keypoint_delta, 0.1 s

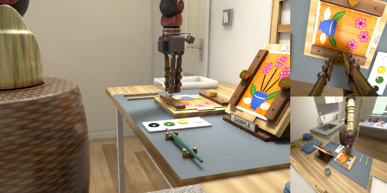R 92 174 979, 0 100 1, 50 0 -87, 27. Base. Camera 270, 0 21 98, 100 1 0

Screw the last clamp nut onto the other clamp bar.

R501501502513500475486499522 B500500500
